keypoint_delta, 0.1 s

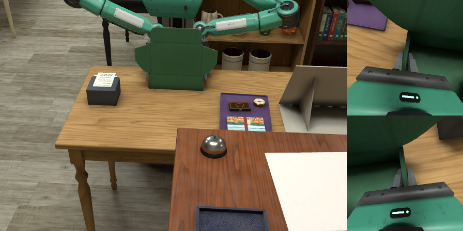R -100 930 1579, -12 85 -52, -99 -10 7, 14. L 132 916 1566, 4 83 -56, -99 10 7, 15. Base. Camera 954, 0 58 81, 100 0 0

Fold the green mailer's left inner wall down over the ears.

R498511502491495493501494492 L501509496510500500501499501 B500500500
